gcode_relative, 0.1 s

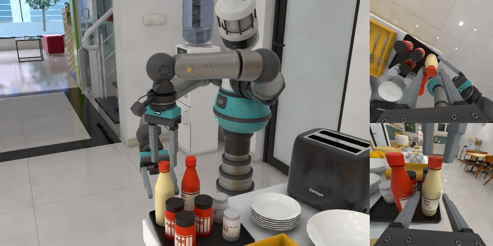R 461 349 86, 16 93 -34, 99 -17 1, 58. L 464 365 186, -1 0 -100, 54 -84 0, 44. Camera 770 1127 575, -41 -85 -34, -90 43 0

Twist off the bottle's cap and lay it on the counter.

T1 G91 G1 X0.7 Y4.8 Z-2.2 A0.1 B0.3 C0.1 S58.0
T2 G91 G1 X0.0 Y0.3 Z-3.1
